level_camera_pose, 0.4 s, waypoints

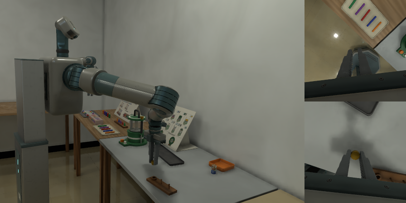R 30 538 1252, 0 100 0, 68 0 -73, 25. L -474 270 1871, 0 100 0, 98 0 -19, 16. Base. Camera 1348, 1 16 99, 100 -4 0
R507634563500600500568500427025 L381568718500600500598500481016 B500500500

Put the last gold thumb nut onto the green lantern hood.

R498616591500600500595500468000 L382568718500600500598500481016
